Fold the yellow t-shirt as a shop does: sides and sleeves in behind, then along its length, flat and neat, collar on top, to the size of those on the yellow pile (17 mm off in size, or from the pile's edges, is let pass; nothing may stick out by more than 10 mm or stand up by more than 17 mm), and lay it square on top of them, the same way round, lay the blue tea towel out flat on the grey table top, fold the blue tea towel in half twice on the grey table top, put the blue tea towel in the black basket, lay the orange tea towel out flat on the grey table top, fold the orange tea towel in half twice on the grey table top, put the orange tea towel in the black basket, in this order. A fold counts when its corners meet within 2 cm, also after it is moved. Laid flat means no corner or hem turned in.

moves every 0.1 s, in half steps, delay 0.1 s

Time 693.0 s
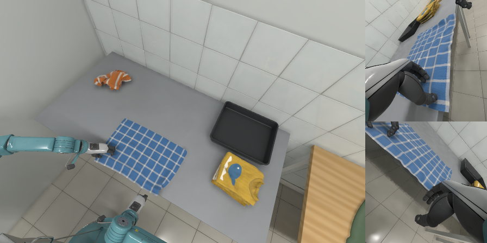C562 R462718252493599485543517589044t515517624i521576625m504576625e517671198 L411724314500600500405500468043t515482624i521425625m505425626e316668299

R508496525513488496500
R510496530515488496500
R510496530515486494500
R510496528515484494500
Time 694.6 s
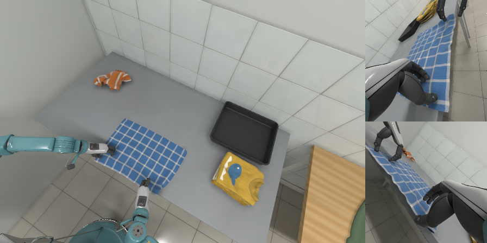C562 R469719272503592538509462592045t515517624i521577625m504576625e520678181 L411724314500600500405500468043t515482624i521425625m505424625e316668299

R498520500525496498500
R498518498520496499500 Li500499500
R498512500514498500500
R500508500
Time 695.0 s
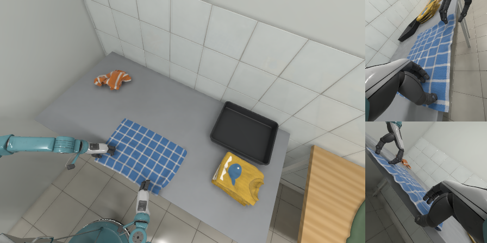C562 R469724272503583556505444583045t515517624i521577625m504576625e518683175 L411724314500600500405500468043t515482624i521425625m504424625e316668299

R500504500502500498500
hold
R500500500500500500500
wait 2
R500500502
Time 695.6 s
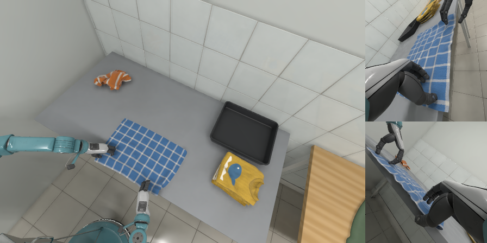C562 R469724272503582557505443582045t515517624i521577625m504576625e518685174 L411724314500600500405500468043t515482624i521424625m504424625e316668299

hold
R501500504 L500502500
R503500507
R504500511 L500504500m501501500
R506500513
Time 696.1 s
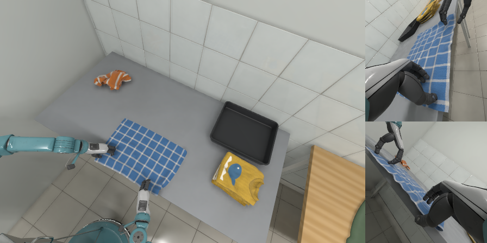C562 R469724273503582557505443582045t515517624i521577625m504576625e518685175 L411724314500600500405500468043t515482624i521424625m504424625e316668299

R504498511
R504498511
R505496509 L500506500
R503496507
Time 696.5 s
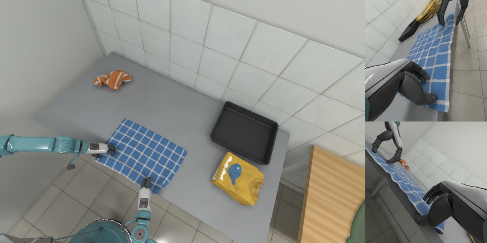C562 R470724276503582557505443582045t515517624i521577625m504576625e518685176 L411724314500600500405500468043t515482624i521424625m505424625e316668299

R501496504
R502494502 Lt500499500
R502492502 Lm499500500
R502490502
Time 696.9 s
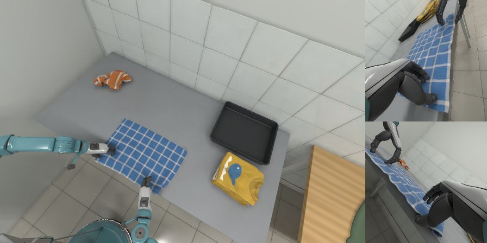C562 R470723277503582557505443582045t515517624i521577625m504576625e518684177 L411724314500600500405500468043t515483624i521424625m505425625e317668299

R502492502
R502492502 Lm500499501
R501492504 Li500500501
R501492506
